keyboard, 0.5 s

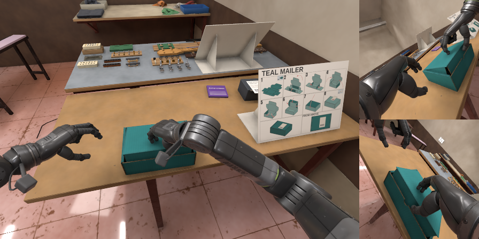R -57 462 355, -15 98 16, -69 -21 69, 50, tips 15 16 125, 23 82 125, 6 79 125, -9 41 60, -21 40 54. L -269 434 334, 39 83 40, -38 54 -75, 52, tips 16 -13 124, 24 -80 125, 6 -80 125, -10 -41 66, -21 -39 59. Base. Head -10 40. Camera 1357, 1 69 72, 100 -1 0

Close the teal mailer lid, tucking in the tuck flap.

R> d8 f8 s9 k12 l12 z2 thumb 0 -3 0 index 0 -1 0 middle 0 3 0 ring -1 -2 4 little 1 -2 5 L> a37 r7 s48 k18 q10 j14 x1
